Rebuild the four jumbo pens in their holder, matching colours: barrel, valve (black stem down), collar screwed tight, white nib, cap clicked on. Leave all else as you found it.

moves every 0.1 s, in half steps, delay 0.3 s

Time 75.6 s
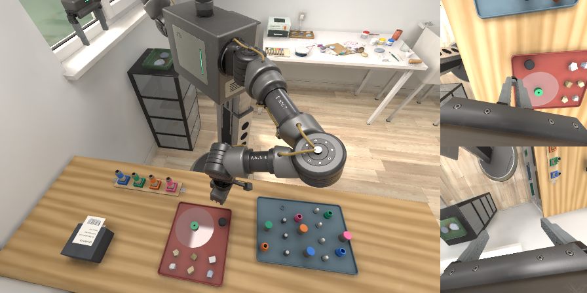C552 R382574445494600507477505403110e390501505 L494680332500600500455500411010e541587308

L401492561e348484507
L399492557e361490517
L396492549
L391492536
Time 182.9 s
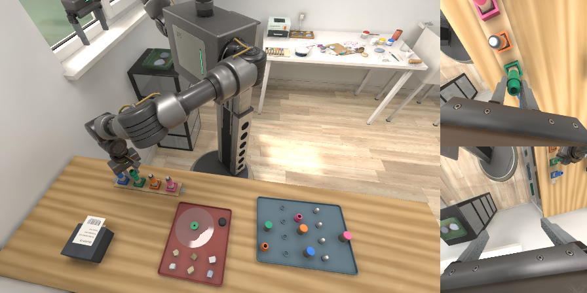C552 R382574445494600507477505403110e390501505 L400687363500600500418500443027e448586341

L500500498498612500500
L500500498500612500500e493482507
L500500498498612500500e496494502
L500500498498612500500e498502498
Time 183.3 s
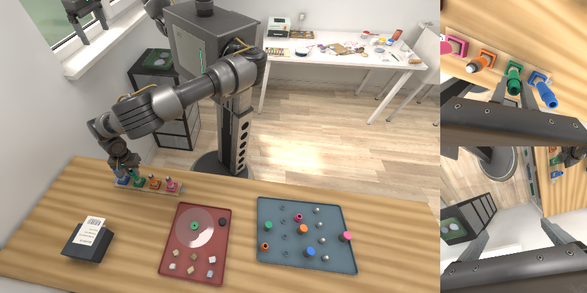C552 R382574445494600506477505403110e390501505 L400687363500600500401500517027e446580344

L500500498500614500500e500504498
L500500498500612500500e500502498
L500500498500614502500
L500500500500614502500e500498502
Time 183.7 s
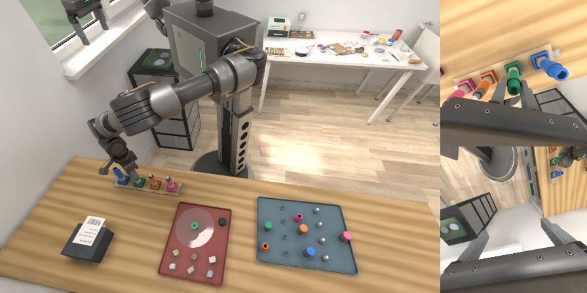C552 R382574445494600507477505403110e390501505 L400687363500600500441500581027e445580344

L500500500498612500500e498502500
L500500500498614500500e498502502
L498500500500614500500e498500500
L498500500500614500500
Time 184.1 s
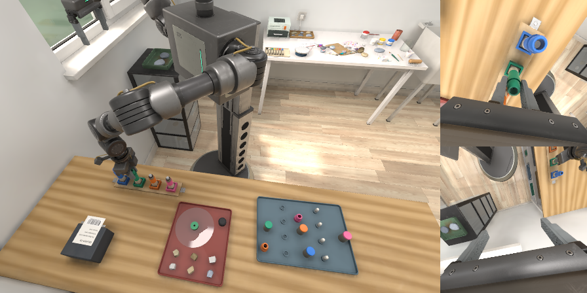C552 R382574445494600506477505403110e390501505 L400687363500600500515500599027e445580344

L500500500500612500500e498496500
L500500500500612502500e505504492
L500500500502614500500
L498500500502614500500
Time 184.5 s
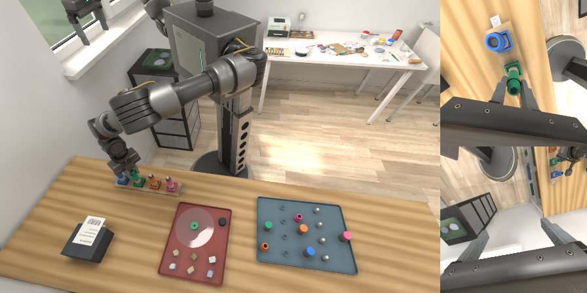C552 R382574445494600507477505403110e390501505 L400687363501600500580500560027e445579345

L498500500500614500500
L500500502500604502500
L500500502500570502500
hold
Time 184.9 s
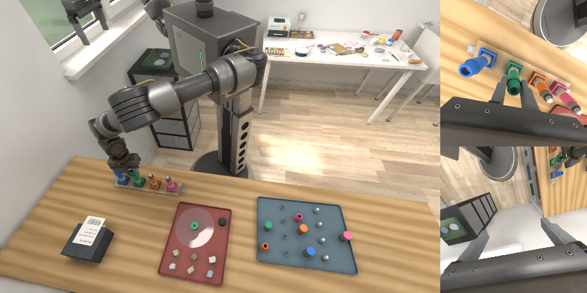C552 R382574445494600507477505403110e390501505 L400687363500600500599500486027e444577346

L500500500500506500500
hold
hold
L500500500500498500510
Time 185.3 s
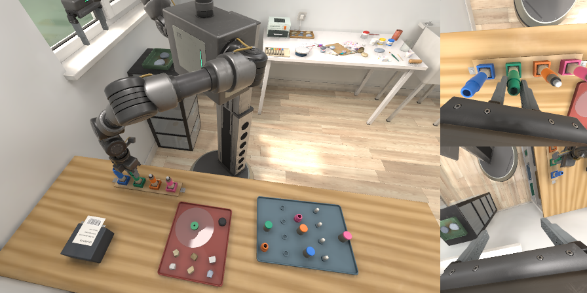C552 R382574445494600507477505403110e390501505 L400687363500600500590500456027e443574348

hold
hold
hold
L500500500500476500500
L500500500500432500500
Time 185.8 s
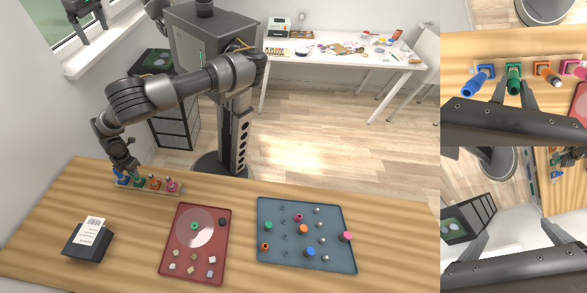C552 R382574445494600507477505403110e390501505 L400687363500600500590500457037e443575348

L500500500500396500500
L500500500500382500500
L500500500500380500500
L502500500500380500500
